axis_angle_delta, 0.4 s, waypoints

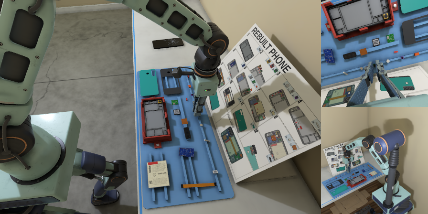R 531 146 35, 0 0 -100, 0 100 0, 9. Camera 368 -263 578, 4 63 -78, 99 -11 -3

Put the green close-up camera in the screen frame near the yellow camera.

position: -7.0 2.1 2.4; rotation: -0.52 0.85 0.04 0.1; gripper: 0.8
